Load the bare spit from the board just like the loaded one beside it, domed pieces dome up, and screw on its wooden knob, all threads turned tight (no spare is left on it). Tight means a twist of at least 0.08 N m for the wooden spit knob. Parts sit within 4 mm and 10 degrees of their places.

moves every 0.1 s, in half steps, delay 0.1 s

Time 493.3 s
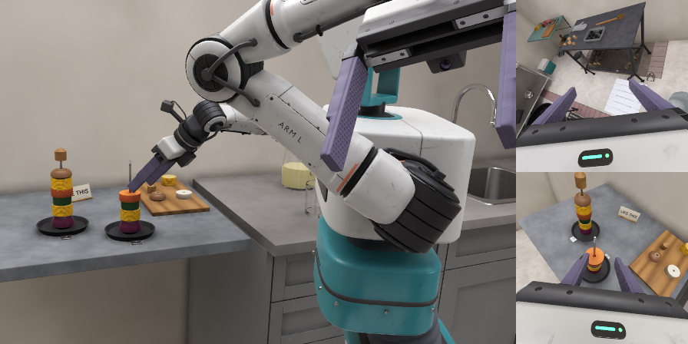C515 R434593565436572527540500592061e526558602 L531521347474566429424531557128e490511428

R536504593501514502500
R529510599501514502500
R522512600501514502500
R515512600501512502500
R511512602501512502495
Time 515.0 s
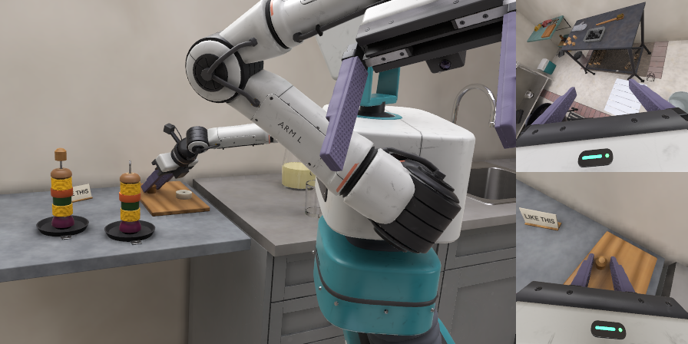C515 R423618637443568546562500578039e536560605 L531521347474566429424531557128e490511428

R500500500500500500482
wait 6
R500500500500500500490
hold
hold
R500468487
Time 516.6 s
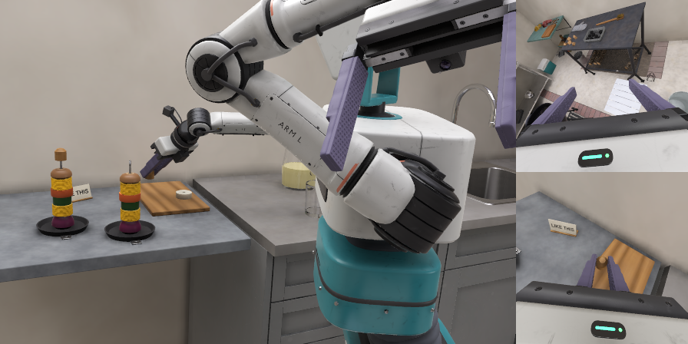C515 R423601621440568542557500582026e538557606 L531521348474565429424531557128e490511428

R500450405500492500500
R501450407500492500500
R501452407500490500500e478486495
R501452407497488500500e475488492
R500452405499488498500e468492491
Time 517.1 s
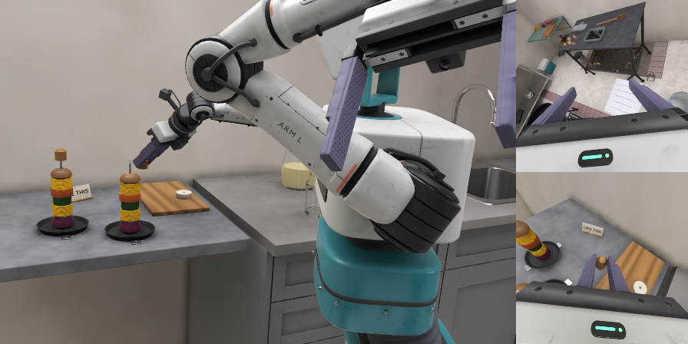C515 R424587595436568537550500587026e532555605 L531521347474565429424531557128e490511428

R502454404500488500500
R503454405500490500500
R503454405500488500500
R501458407500488500500
R501466412500490500500
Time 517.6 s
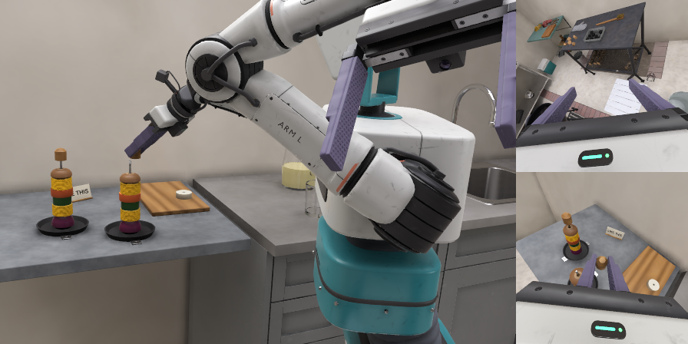C515 R425574569432568529540500592026e520552599 L531521347474565429424531557128e490511428

R501480436499494498500
R500496460
R500502482
hold
hold
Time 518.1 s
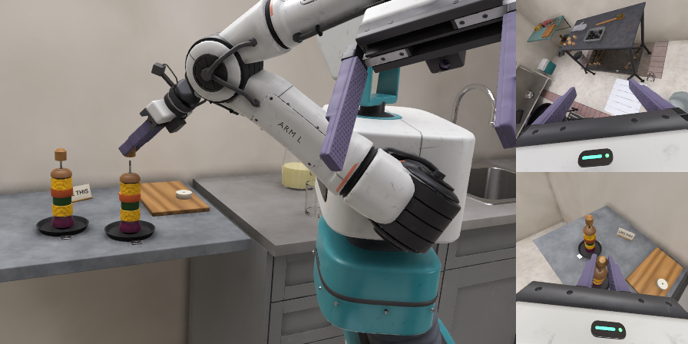C515 R425572558432568527537500593026e514552596 L531521347474566429424531557128e490511428

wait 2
R500502500
R500504500
R501508502
R501510502
R500510500
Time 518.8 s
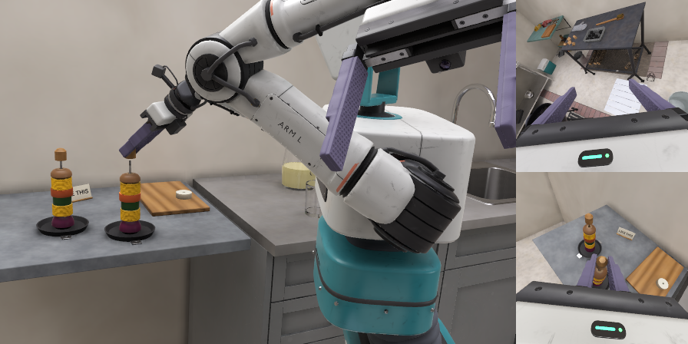C515 R425574559432568527537500593026e514552596 L531521347474566429424531557128e490511428

R499510498
R499510498
R500510500
R500510500
R500506500
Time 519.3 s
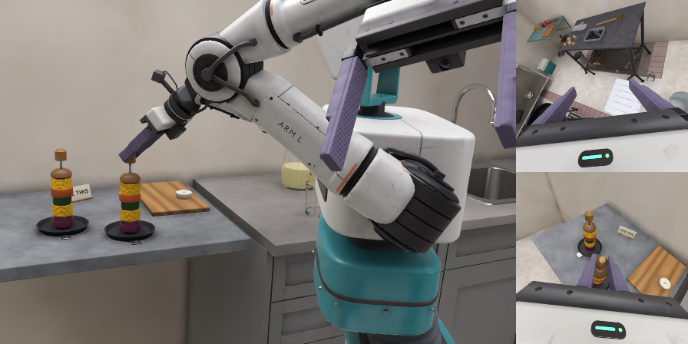C515 R425576558432568527537500593026e515553596 L531521347474566429424531557128e490511428

hold
hold
R500500500500500500512
hold
hold
hold
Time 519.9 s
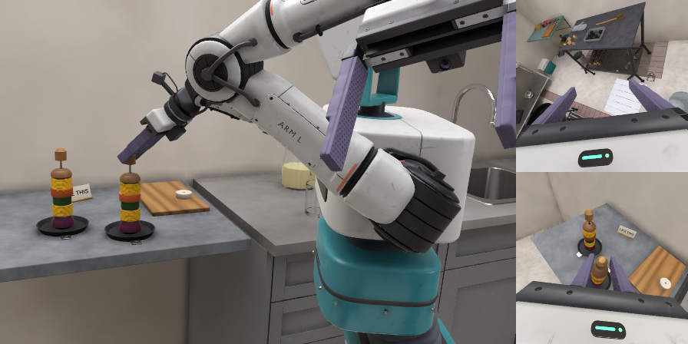C515 R425577558432568527537500593038e515553596 L531521347474566429424531557128e490511428

R500502500499496493500
R502504499495492478500
R502504499491490468500
R502506499491488465500
R503506497491488465500
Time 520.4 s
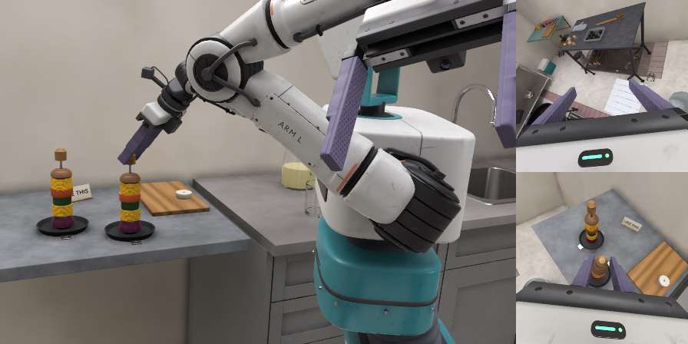C515 R425578558446582519530498595038e511551594 L531521347474566429424531557128e490511428

R503504497491488465500
R503502497491488465500
R503502497491490465500
R504502499493490467500e466470466
R504504499493488467500e473458468
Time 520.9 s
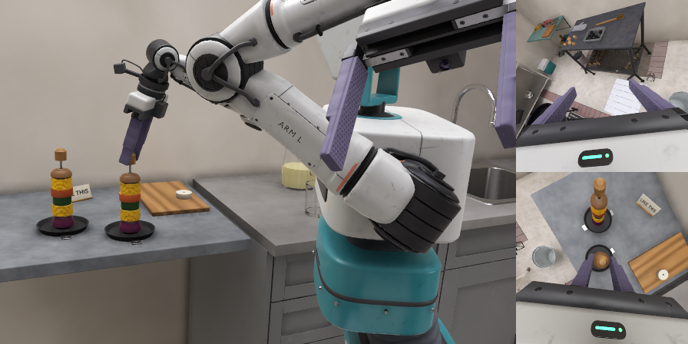C515 R426579558475597507519498598038e502546586 L531521347474565429424531557128e490511428

R503500500491488465500e472454461
R504500502491490465500e467456452
R503500500496468474500e479458460
R501498502501432489500
R500498503502406499500
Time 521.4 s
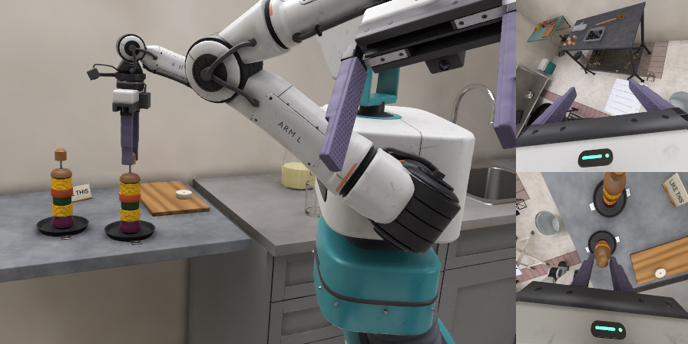C515 R427579557500600500487500599038e496535576 L531521347474566429424531557128e490511428

R498502501500398500500
R500502500500396500500
R500500500498396501500
R500500500498420501500
R500500500500462500500
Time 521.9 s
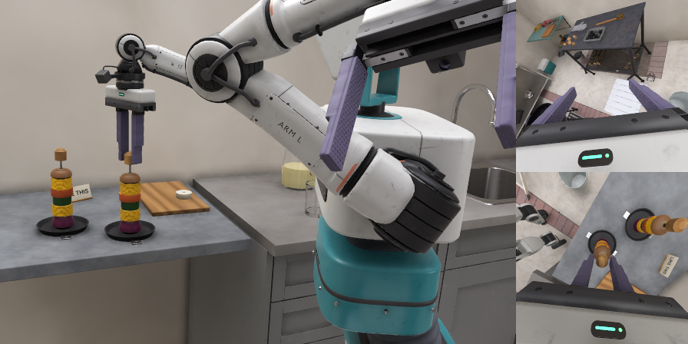C515 R427579558500600499414500551038e496536576 L531521347474566429424531557128e490511428

hold
hold
hold
R500500500500500500483
hold
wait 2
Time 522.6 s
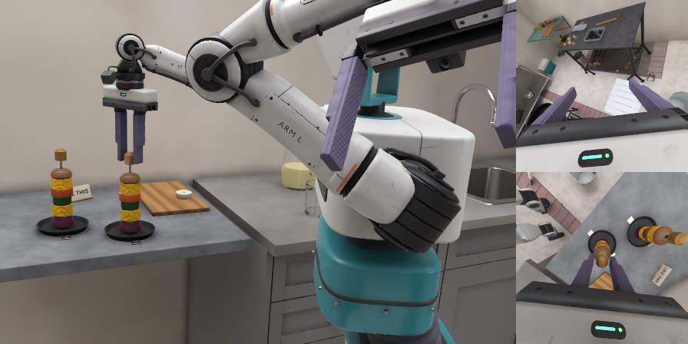C515 R427579558500600500412500547037e496536576 L531521347474566429424531557128e490511428

hold
hold
R500500500500508500491
R500500500500542500500
R500500500500580500500
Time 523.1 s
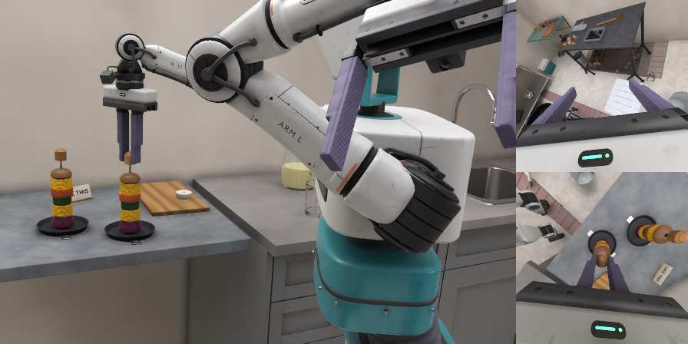C515 R427579558500600500419500559025e495536576 L531521347474566429424531557128e490511428

R500500500500598500500
R500500500500602500500e504492502
R500500500500602500500
R500500500500602500500
R500500500500602500500
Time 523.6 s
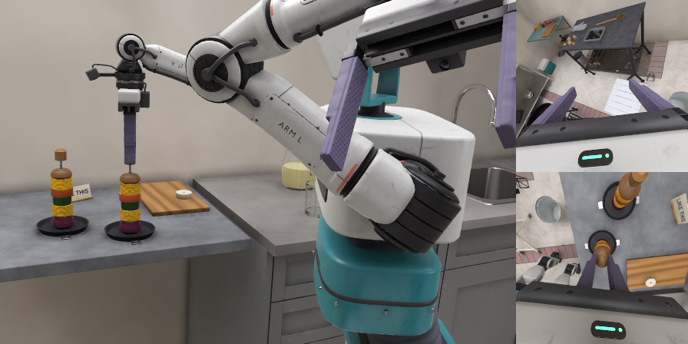C515 R427579558500600500501500600025e496535576 L531521347474566429424531557128e490511428

R500500500500602500500
R500500500500600500500
R500500500500600500500
R500500500500602500500
R500500500500602500500
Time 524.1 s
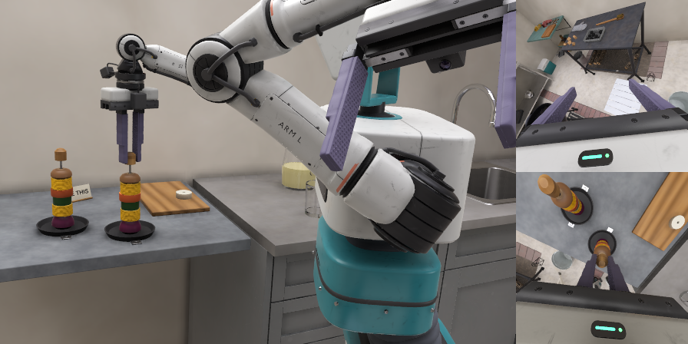C515 R427579558499600500583501556025e496535576 L531521347474566429424531557128e490511428

R500500500500602500500
R500500500499602498500
R501500502499602498500
R501500502500602500500
R501500502500602500500
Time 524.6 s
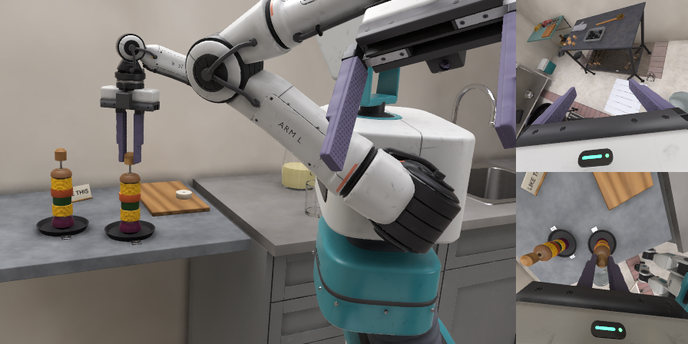C515 R427579558499600500593501464025e496535577 L531521347474566429424531557128e490511428

R500500500499594498500
R500500500499558498500
R501500502500520500500
hold
hold
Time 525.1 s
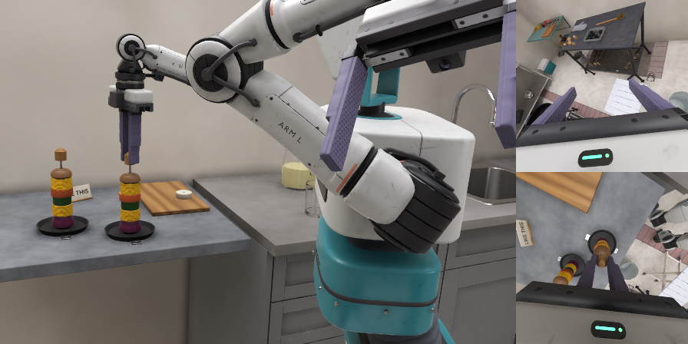C515 R427579558499600500568500427025e496535577 L531521347474566429424531557128e490511428

R501500502500500500510
R500500500500500500509
hold
hold
R500500500500492500500
R500500500500454500500
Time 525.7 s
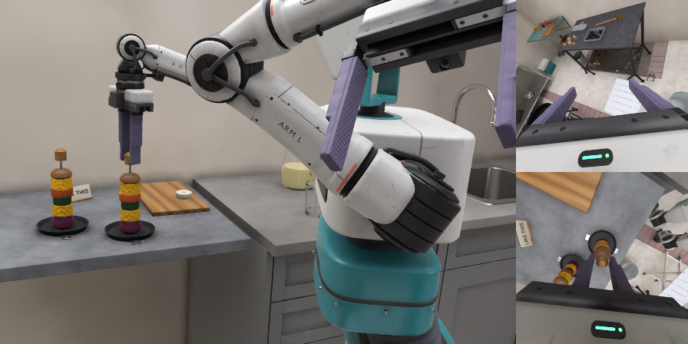C515 R427579558500600500570500428034e496535576 L531521347474566429424531557128e490511428

R500500500500412500500
R500500500500394500500
R500500500500390500500
R500500500500390500500
R500502500501390502500
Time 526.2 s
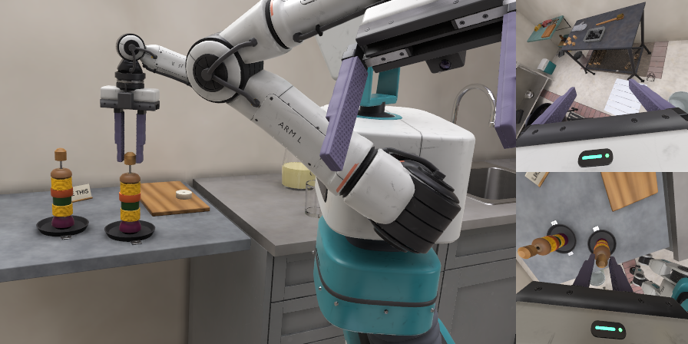C515 R427579558500600499599500515034e496535576 L531521347474566429424531557128e490511428

R500502500501390502500
R500500500500390500500e503494500
R500500500500388500500
R500498500500388500500
R500500500500390500500
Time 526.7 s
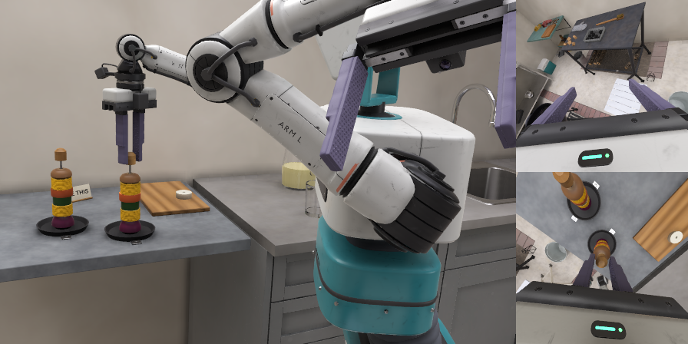C515 R427579558500600500536500593034e496535576 L531521347474566429424531557128e490511428

R500500500500390500500
R500500500500390500500
R500500500500390500500
R500500500500390500500
R500500500500390500500
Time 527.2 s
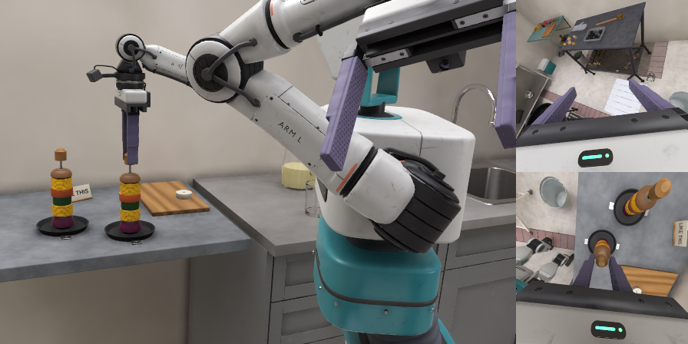C515 R427579558500600500438500578034e496535576 L531521347474566429424531557128e490511428

R499500498500390500500
R499500498500390500500
R500500500500390500500
R500500500500390500500
R500500500500390500500
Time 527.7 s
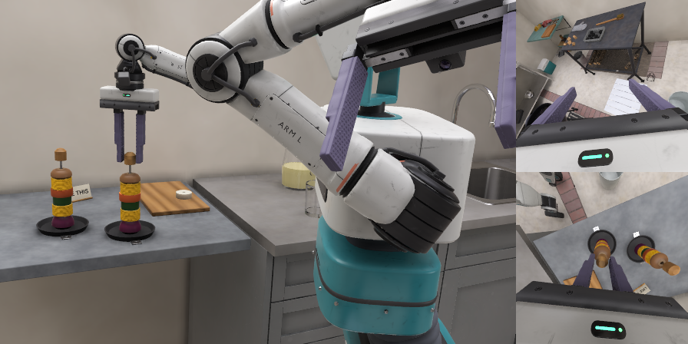C515 R427579558500600500401500485034e496536576 L531521347474566429424531557128e490511428

R500500500500390500500
R500500500500390500500
R500500500500390500500
R501500502500390500500
R501500502500398500500
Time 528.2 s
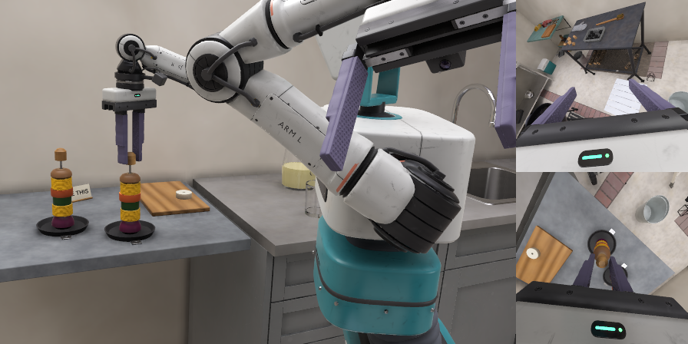C515 R427579558500600500463500407034e496536576 L531521347474566429424531557128e490511428

R500500500500436500500
R500500500500476500500
hold
R500500500500502500486
hold
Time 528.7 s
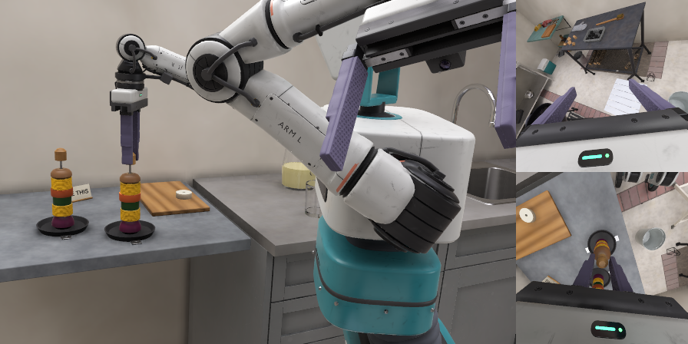C515 R427579558500600500491500400034e496536576 L531521347474566429424531557128e490511428

hold
hold
hold
hold
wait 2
R498500501500546500490
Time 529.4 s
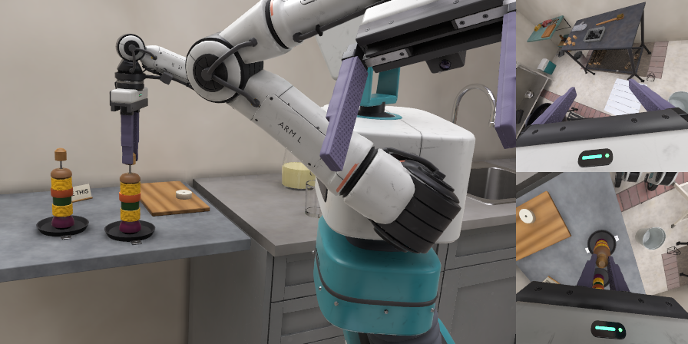C515 R427579558500600500491500400026e496536576 L531521347474566429424531557128e490511428

R498500501500592500500
R498500501500608500500e503492500
R498500501500610500500
R498500501500612500500
R500500503500612500500
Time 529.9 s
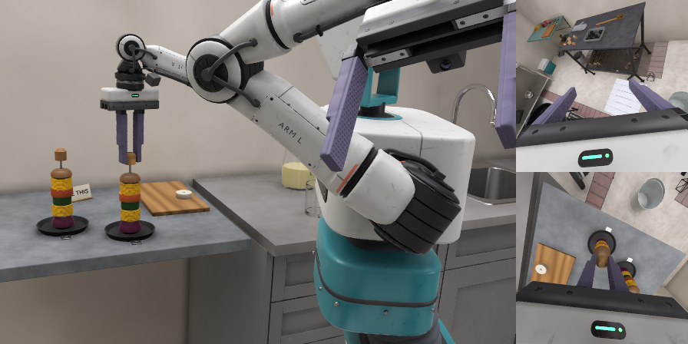C515 R427579557500600500413500451026e496535576 L531521347474566429424531557128e490511428

R500500503500610500500
R501500502500610500500
R501500502500612500500
R501500502499612498500
R501500502499610498500
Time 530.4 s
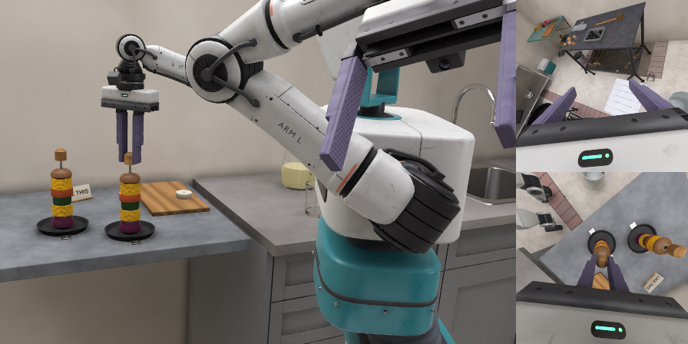C515 R427579557500600500414500551026e496535576 L531521347474566429424531557128e490511428

R501500502500610500500
R501500502500610500500
R501500502499610498500
R501500502499610498500
R501500502500610500500
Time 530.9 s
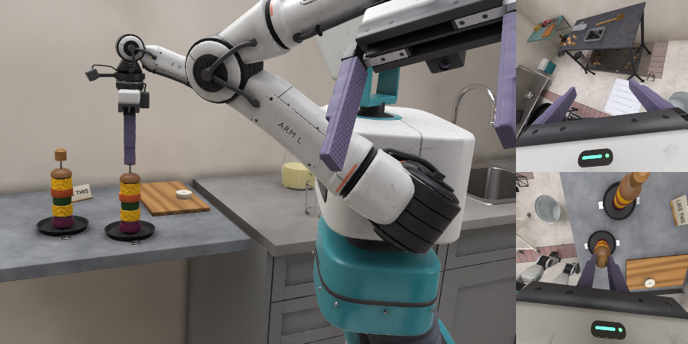C515 R427579558500600500501500600026e496535576 L531521347474566429424531557128e490511428

R501500502500610500500
R501500502500610500500
R501500502500612500500e500492500
R500500500500612500500
R500500500500610500500
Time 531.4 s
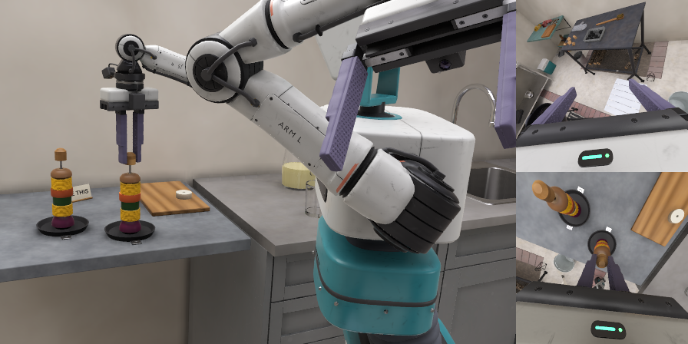C515 R427579558500600500587500549026e496535576 L531521347474566429424531557128e490511428

R500500500500610500500
R500500500500610500500
R500500500500610500500
R500500500500610500500
R500500500500602500500
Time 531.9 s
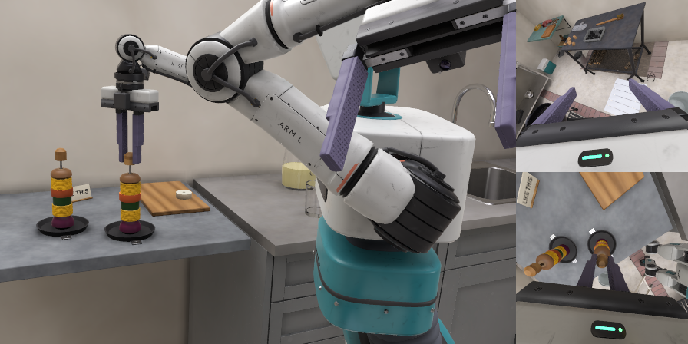C515 R427579558500600500586500449026e496535576 L531521347474566429424531557128e490511428

R500500500500564500500
hold
R500500500500504500500
hold
hold
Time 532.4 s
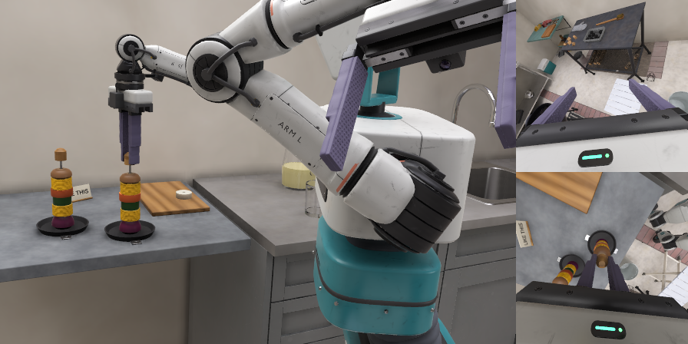C515 R427579558500600500568500427026e496535576 L531521347474566429424531557128e490511428

R500500500500500500510
R500500500500500500509
hold
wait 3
R500500500500492500500
R500500500500452500500
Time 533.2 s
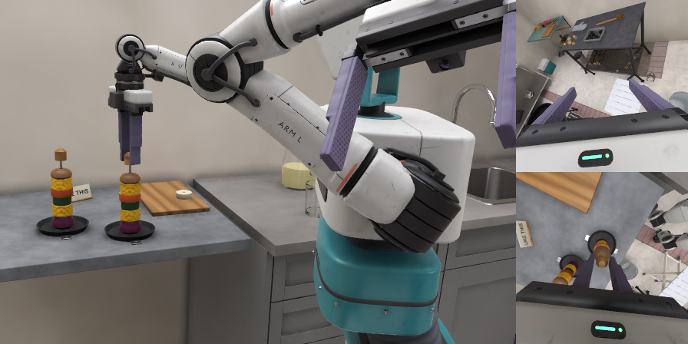C515 R427579558500600500568500427035e496535576 L531521347474566429424531557128e490511428

R500500500500412500500
R500500500500394500500
R500500500500390500500
R500500500500390500500
R500500500500390500500
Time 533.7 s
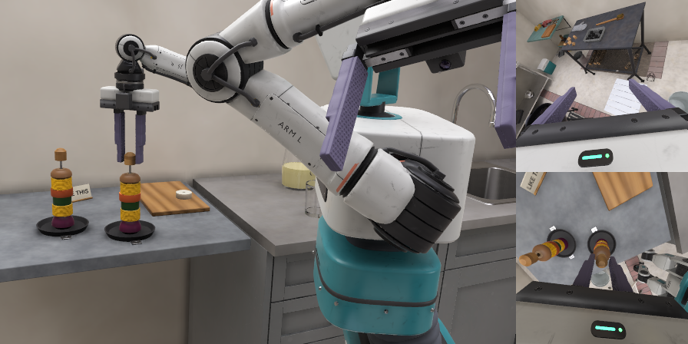C515 R427579558500600500600500504035e496535576 L531521347474566429424531557128e490511428

R500500500498390501500
R500500500498390501500
R500500500500390500500
R500500500501390502500
R499500498501390502500
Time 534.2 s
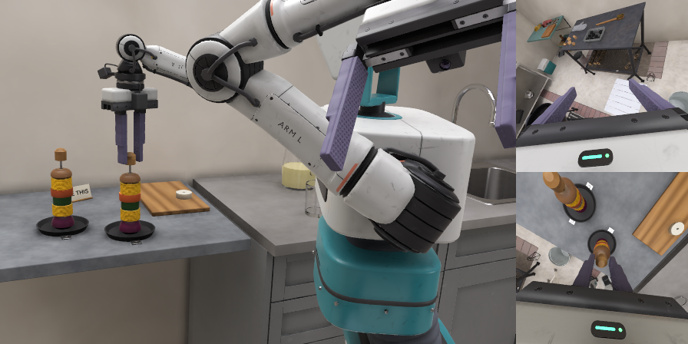C515 R427579558500600500546500589035e496536576 L531521348474566429424531557128e490511428

R500500500500390500500
R500500500500390500500e500494500
R498500501500390500500
R500500500500388500500
R500500500500388500500
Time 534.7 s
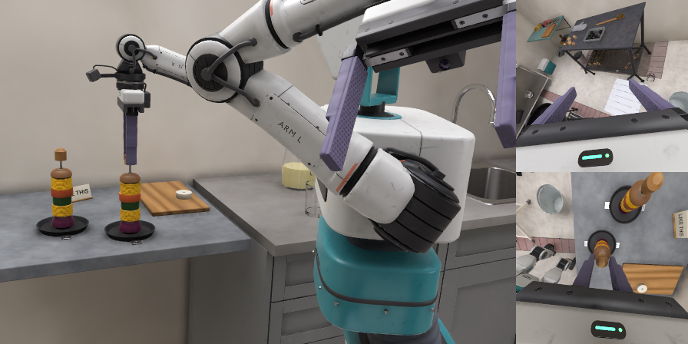C515 R427579558500600500446500584035e496535576 L531521347474566429424531557128e490511428

R500500500500390500500
R500500500500390500500
R500500500500390500500
R500500500500390500500
R500500500500390500500
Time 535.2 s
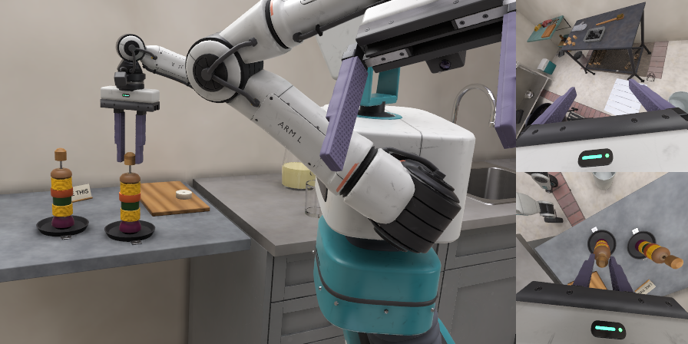C515 R427579558500600500400500496035e496536576 L531521347474566429424531557128e490511428

R500500500500390500500
R500500500500390500500
R500500500500390500500
R500500500501390502500
R500500500501398502500
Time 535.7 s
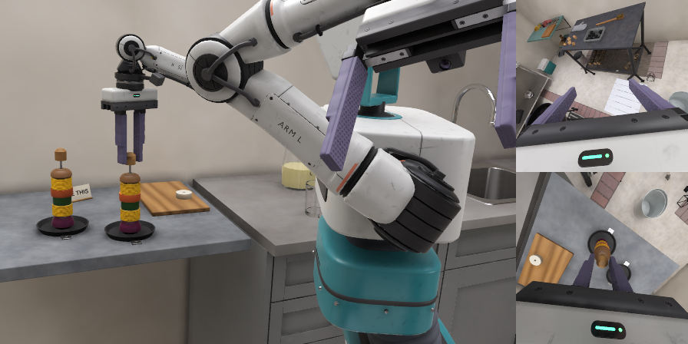C515 R427579558500600499454499411035e496536576 L531521347474566429424531557128e490511428

R500500500500436500500
hold
R500500500
R500500500502500499486
hold
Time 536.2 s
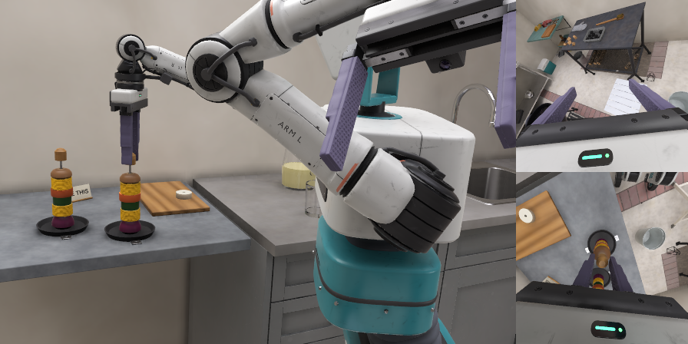C515 R427579558500600500491500400035e495536576 L531521347474566429424531557128e490511428

hold
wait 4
R500500500500500500490
hold
hold
R500500500500546500500
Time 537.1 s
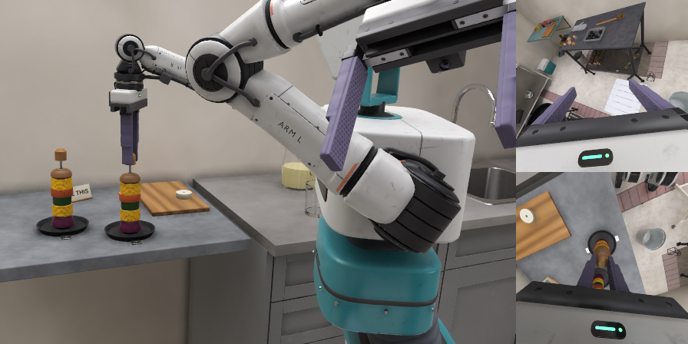C515 R427579558500600500491500400026e495536576 L531521347474566429424531557128e490511428

R500500500500592500500
R500500500500610500500
R500500500500610500500e504494502
R500500500500610500500
R500500500500610500500
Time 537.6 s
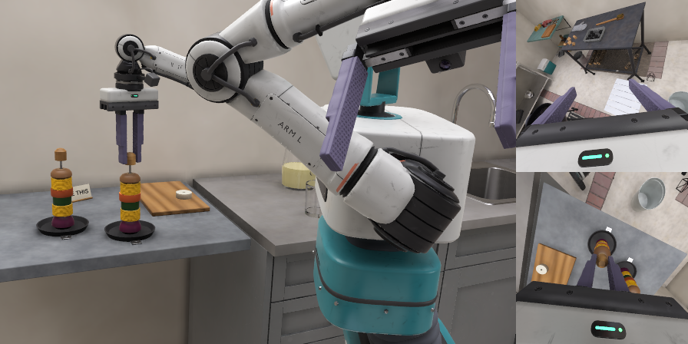C515 R427579558500600500413500451026e496535576 L531521347474566429424531557128e490511428

R500500500500610500500
R500500500501610502500
R500500500500610500500
R500500500500610500500
R500500500500610500500
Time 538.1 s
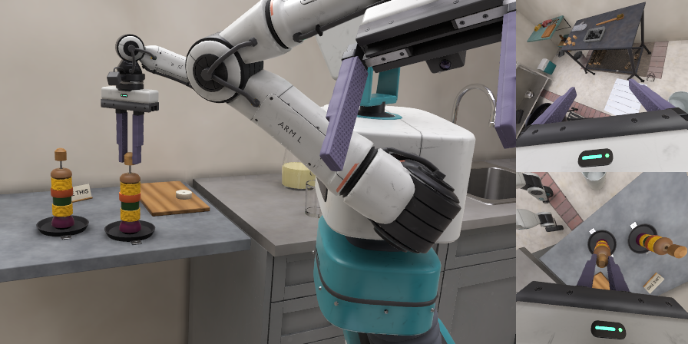C515 R427579558500600500414500551026e496536576 L531521347474566429424531557128e490511428

R500500500500612500500
R500500500500612500500
R500500500500610500500
R500500500500610500500
R500500500500610500500
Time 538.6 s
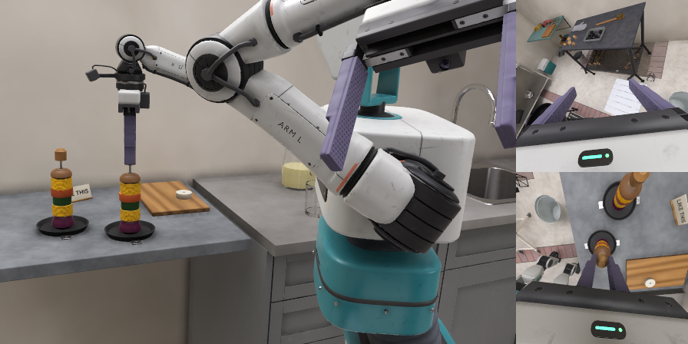C515 R427579558500600500501500600026e496536576 L531521347474566429424531557128e490511428

R500500500500610500500
R500500500500610500500e503492500
R500500500500610500500
R500500500500610500500
R500500500500610500500
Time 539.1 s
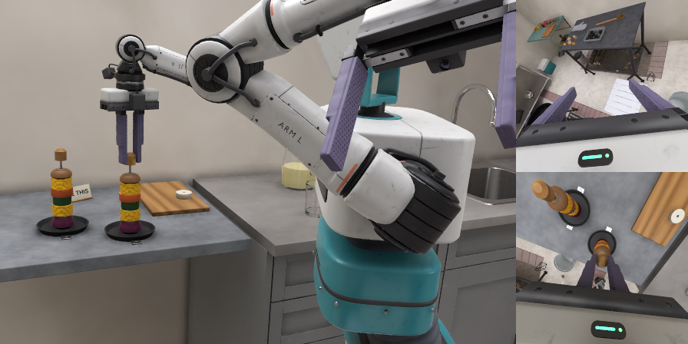C515 R427579558500600500587500549026e496535576 L531521347474566429424531557128e490511428

R500500500500610500500
R500500500500610500500
R500500500500610500500
R500500500500612500500
R500500500500604500500
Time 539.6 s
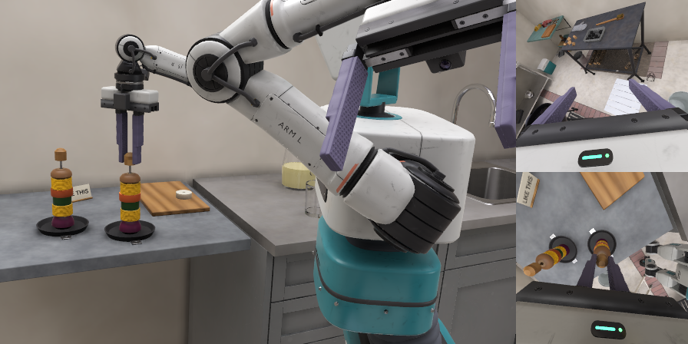C515 R427579558500600500586500449026e496535576 L531521347474566429424531557128e490511428

R500500500500564500500
hold
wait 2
R500500500500500500510
R500500500500500500509
hold
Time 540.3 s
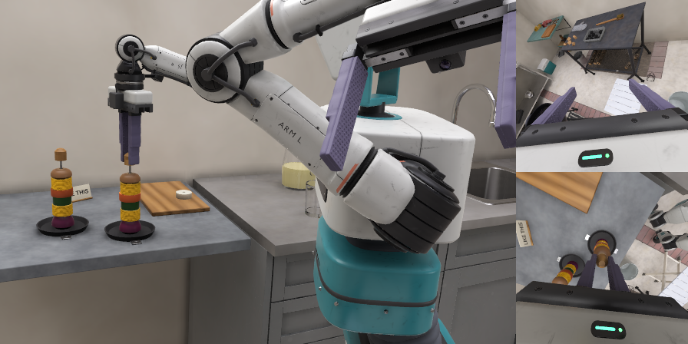C515 R427579558500600500568500427026e496535576 L531521347474566429424531557128e490511428

hold
R500500500500476500500
R500500500500432500500
R501500502500400500500
R500500500500390500500
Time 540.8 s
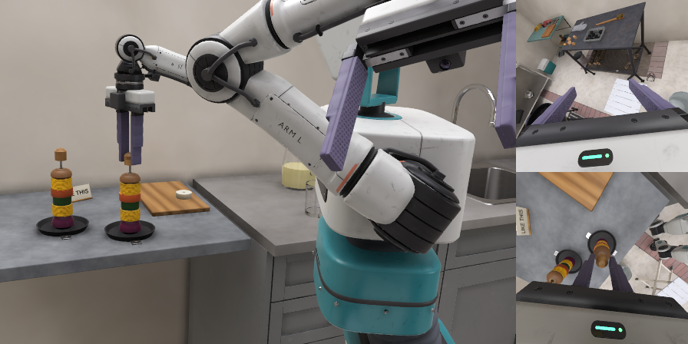C515 R427579558500600500589500454035e496535576 L531521347474566429424531557128e490511428

R500500500500390500500
R500500500500390500500
R500500500500390500500
R500500500498390501500
R500500500498390501500
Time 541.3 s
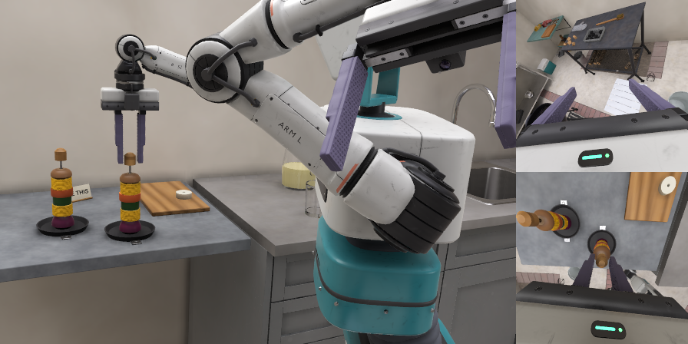C515 R427579558500600500584500554035e496535576 L531521347474566429424531557128e490511428

R498500501500390500500
R500500500501390502500
R500500500500388500500
R500500500500390500500
R500500500500390500500e500496500
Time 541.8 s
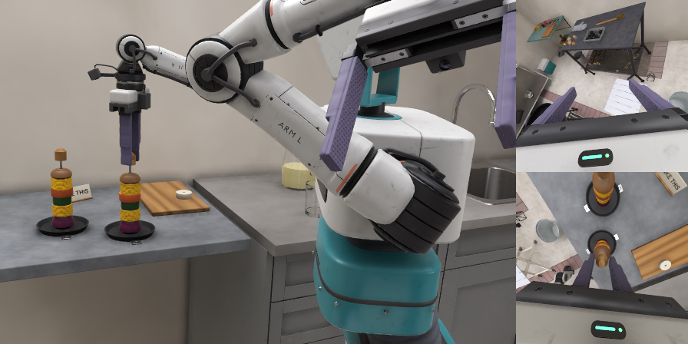C515 R427579558500600500495500600035e496536576 L531521347474566429424531557128e490511428

R500500500500390500500
R500500500500390500500
R500500500500390500500
R500500500500390500500
R500500500500390500500
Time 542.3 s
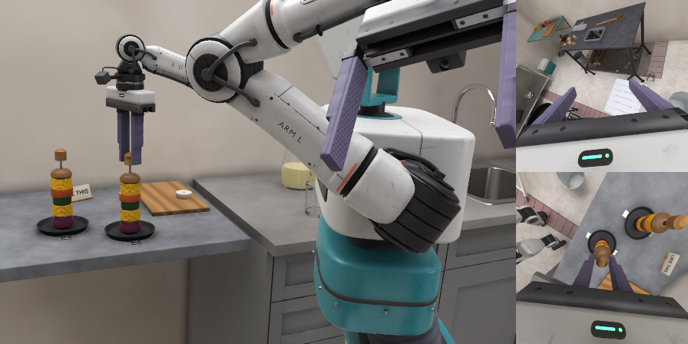C515 R427579558500600500411500546035e496536576 L531521347474566429424531557128e490511428

R500500500500390500500
R500500500500390500500
R500500500500390500500
R500500500500390500500
R500500500500390500500
